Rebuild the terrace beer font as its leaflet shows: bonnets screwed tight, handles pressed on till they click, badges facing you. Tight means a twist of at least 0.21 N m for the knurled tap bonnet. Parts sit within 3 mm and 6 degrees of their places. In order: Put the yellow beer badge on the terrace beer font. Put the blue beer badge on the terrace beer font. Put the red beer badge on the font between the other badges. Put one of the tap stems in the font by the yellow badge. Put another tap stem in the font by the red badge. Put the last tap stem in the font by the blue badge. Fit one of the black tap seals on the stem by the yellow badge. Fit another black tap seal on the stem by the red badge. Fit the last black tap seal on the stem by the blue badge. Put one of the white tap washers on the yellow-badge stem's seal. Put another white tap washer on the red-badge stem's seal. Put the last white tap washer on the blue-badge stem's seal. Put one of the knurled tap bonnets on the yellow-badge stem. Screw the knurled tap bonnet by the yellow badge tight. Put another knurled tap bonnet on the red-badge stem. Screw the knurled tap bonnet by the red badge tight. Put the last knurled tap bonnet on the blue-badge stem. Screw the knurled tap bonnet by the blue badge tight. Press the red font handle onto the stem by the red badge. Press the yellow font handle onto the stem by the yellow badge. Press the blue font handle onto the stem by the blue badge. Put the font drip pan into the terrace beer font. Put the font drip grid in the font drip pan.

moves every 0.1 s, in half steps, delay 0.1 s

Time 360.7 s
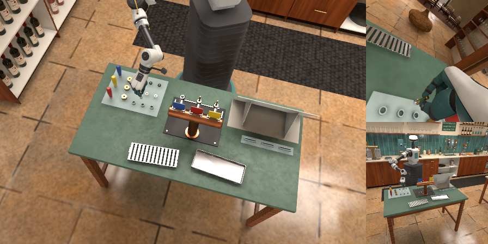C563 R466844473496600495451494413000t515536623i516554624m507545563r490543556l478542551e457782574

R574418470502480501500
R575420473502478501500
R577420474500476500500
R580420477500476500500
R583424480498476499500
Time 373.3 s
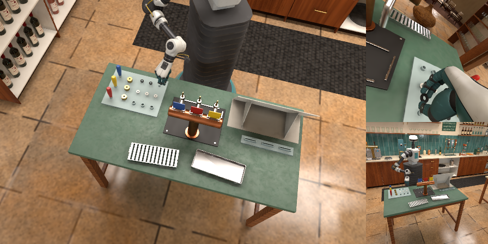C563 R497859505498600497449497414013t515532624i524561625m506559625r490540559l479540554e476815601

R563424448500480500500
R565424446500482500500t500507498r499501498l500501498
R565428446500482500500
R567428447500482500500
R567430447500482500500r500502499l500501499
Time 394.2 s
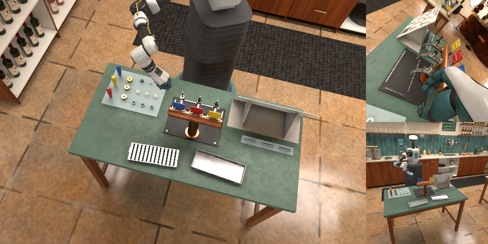C563 R486826477499600502594502465031t515524624i523570625m506570625r490540566l479539560e462780561

R425564550500484500500
R430568554500486500500
R435572560498486499500
R444572565499488497500
R451570568499492497500
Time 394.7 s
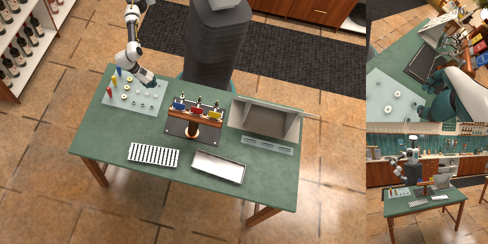C563 R468845490500600500597500477031t515524624i523570625m506570625r490540566l479539560e457771567

R459574575499492497500
R466574579499494497500
R476574583499494497500
R484572583
R494568578501496498500
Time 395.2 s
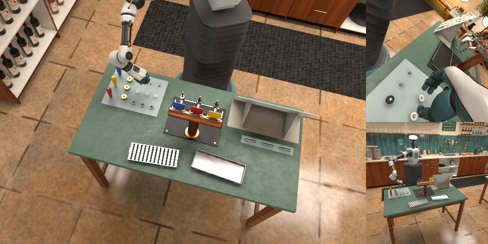C563 R459866511503600499598497483031t515524624i523570625m506570625r490540566l479539560e455770571

R499560563
R504550544
R505540523
R504530506
R504522501
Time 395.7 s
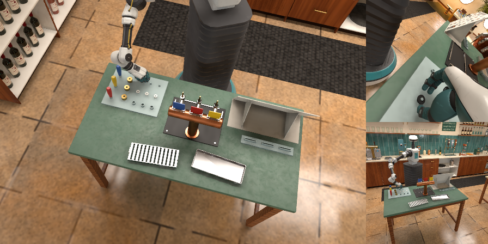C563 R459879520504600499599496484031t515524624i523570625m506570625r490540566l479539560e457781577

R504514499
R503504499
hold
hold
R502500501t500505500i500496500m501495500
hold
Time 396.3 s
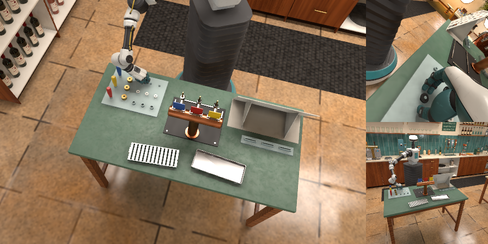C563 R459882520503600500599497484031t515524624i523570625m506570625r490540566l479539560e458785578

Rt500505500i500496500m500495500
Rt500506500i500495500m500495500
R506498502m500496500
Rt500506499i500496500
Rt500506498m500498499l500500499
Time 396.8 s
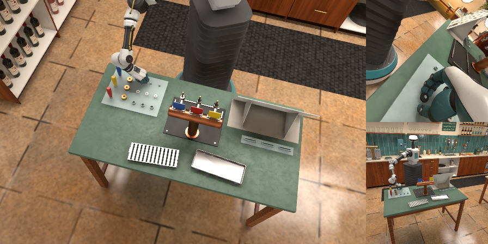C563 R459882520503600500599497484019t515529625i523563625m507562625r490540566l479539560e458785578

Rt501509497i500497499m500496498r500500497l501500498
R504496501t501509498i500496499l501500497
R502482501
R503466497t500506499r500500497l501500497
R505444480500502500500t500504499i499497499m499498500
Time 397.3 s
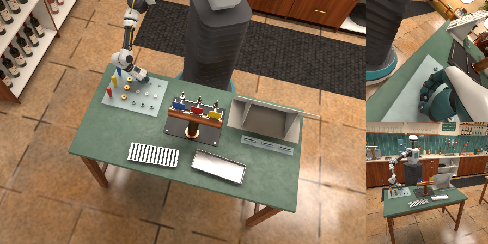C563 R459880520503600500599497484014t515532624i524562625m507561625r490540563l479539557e457781577

R507428460500504500500r500500497l500500498
R511420438500506500500r500500497l500501498
R517420426501508498500m500498499r499501498
R523420421501508498500
R531422424499510497500
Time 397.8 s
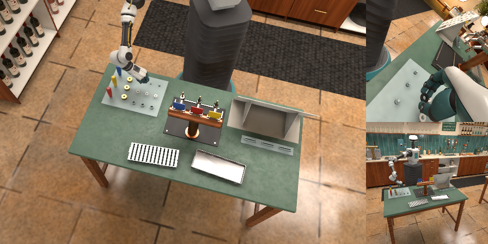C563 R461862506504600500598496479014t515532624i523562625m506560625r490541559l479540554e456771570

R539422429499512497500r500501499l500501499
R546420435500512500500
R551418437500514500500
R556420443498516499500
R561420447498518499500t500505499
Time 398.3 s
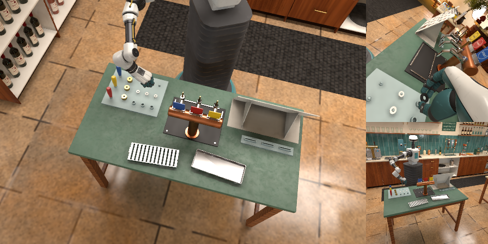C563 R472842487505600499595495468014t515532624i523562625m506560625r490542558l479541553e456768566

R566420451500520500500t500506498
R571424455500522500500t500505499
R574426456498524499500t501506498r500501499
R579428460500526500500t501505499
R583432461499526502500t501506499
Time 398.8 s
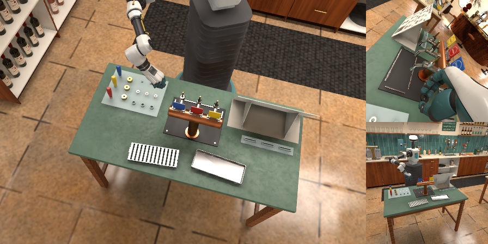C563 R489823475504600498587495451014t515532624i523562625m506561625r490542558l479541553e458771564

R590438461499528502500i500496498m500497499
R590448461500530500500i500496499
R590464461500530500500t500507498r500500499l500501499
R585484464499526502500t500506498i499497499m500498499
R558512478499520502500t500507498
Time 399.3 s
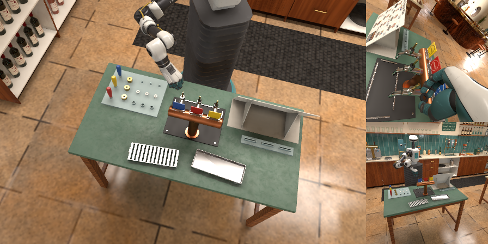C563 R512810464503600497572496430014t515532624i524561625m506560625r490542557l478541552e477797550

R531532490499514502500i499496499
R509534499t501506498i499497499
R501526503500502500500t501504499m500499500
Ri500497499r500500501l500499501
R501502503t500504499
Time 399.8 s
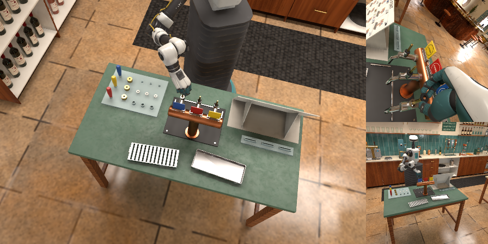C563 R518817462502600498565497424014t515532624i523562625m506561625r490542557l478542552e483805550

hold
R504498501
hold
R502500501
R503502499498500499500
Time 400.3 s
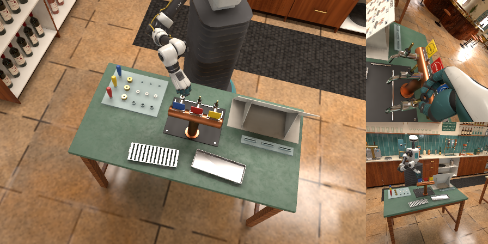C563 R518817462502600497565497424015t515532624i524562625m506561625r490542558l478541553e483805550

R503506499
R502508501
R501508503
R503508503
R503510503
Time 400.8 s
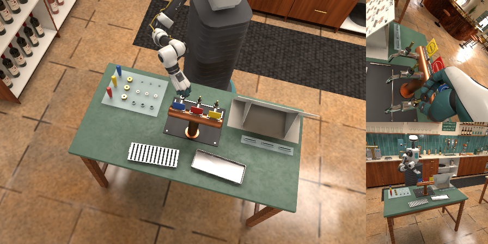C563 R518820461503600497565496424014t515532624i524562625m506561625r490542558l478541553e484806551

R502510501
R502510501
R502508501
R501508503
R501508503
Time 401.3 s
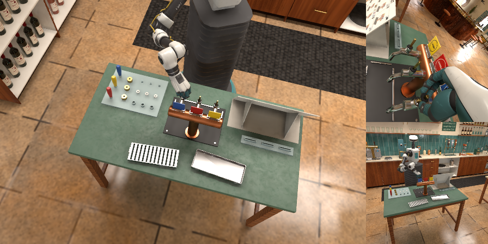C563 R518823461503600497565496424014t515532624i524562625m506561625r490542558l478541553e484807552

R503508503
R504508501
R502508501
R502508501t502505499m500497499
R501508503
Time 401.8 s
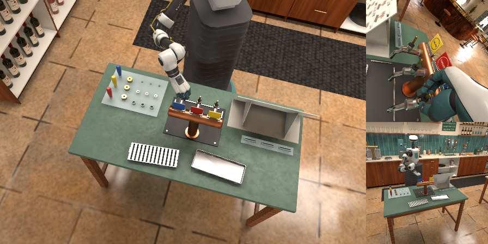C563 R518826461503600497565496424014t515532624i524562625m506561625r490542558l478541553e485808552

R501510503
R501508503
R504504501
hold
R502496501
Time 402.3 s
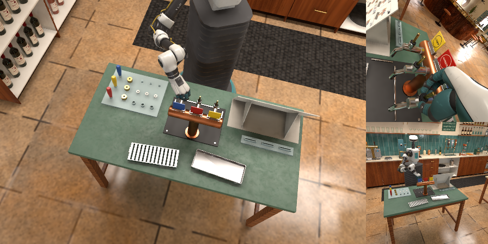C563 R518828461503600497565496424014t516531624i524562625m506560625r490542558l478541553e485809553

Rt500506498
Rm500499499
Ri499496499
Rt500506499
hold
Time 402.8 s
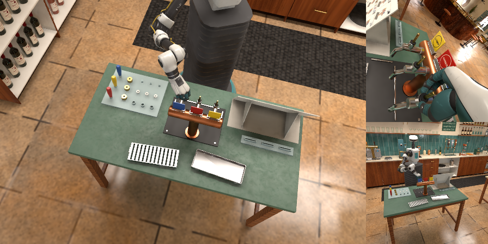C563 R518828461503600497565496424014t516532624i524561625m506560624r490542558l478541553e485809553

Rt500505499i499497499m500499500
hold
hold
Rt500503500i500498500
R504498501t500501500i500499500m500499500
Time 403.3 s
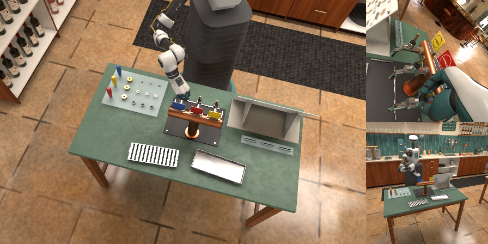C563 R518828461503600497565496424014t515532624i523561625m506560625r490542558l478541553e485809553

Rt500498500i500501500m500502500
Rt500497500i500504500m500504500
Rt500494500i500507500m500508500r500500501l500500501
Rt500493500m500508500r500499504l501498502
Rt500495500i500504500r500499505l501498503
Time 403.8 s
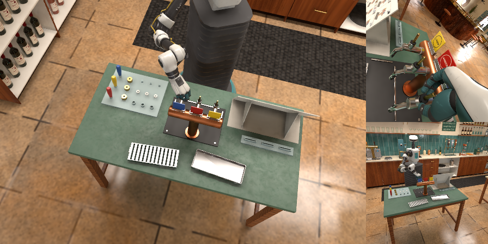C563 R518828461503600497565496424024t515527625i523566625m506566625r490542558l478541553e485809553

R501496503t500498500r500500504l501498503
Ri500501500r500500502l501499503
Rr500500502l500500502
R501492503l500500502
R501478503r500500502
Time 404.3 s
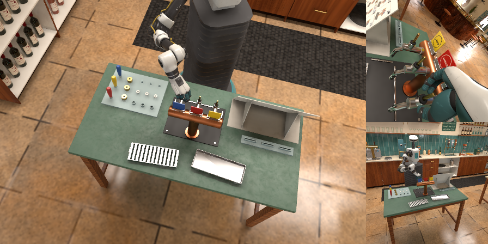C563 R518828461503600497565496424031t515523625i523569625m506570625r490541564l479538557e485809553

R502462501r500499501l500500501
R504446501r500499501l500501501
R499438502499502502500
R489440502499510502500
R472452503500518500500r500500501l500500501
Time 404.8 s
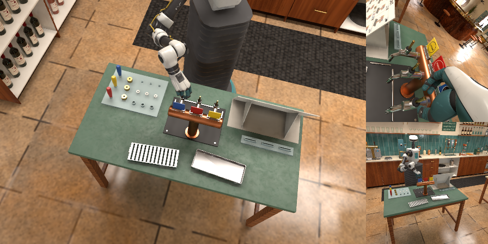C563 R517817461502600496564496424031t515523625i523569625m506570625r490540565l479539559e482804550

R445482506501524503500
R424518512501530503500
R421548519501532504500
R430566525500532506500
R443578529500532506500
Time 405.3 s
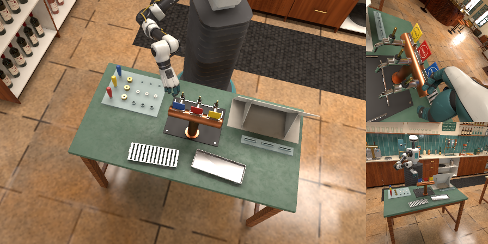C563 R500820464499600497543498410031t515523625i523569625m506570625r490540566l478539560e465791563

R453584532501530504500
R459590539501528503500
R465588541500524500500
R468590548498522499500
R471588553499520497500
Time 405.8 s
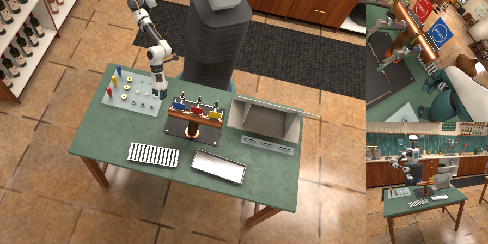C563 R488844473496600498520499402031t515523625i523569625m506570625r490540566l478539560e458782574

R475586559499518496500
R479582560498516495500
R484584564497514497500
R488580559499510497500
R492570548499508497500
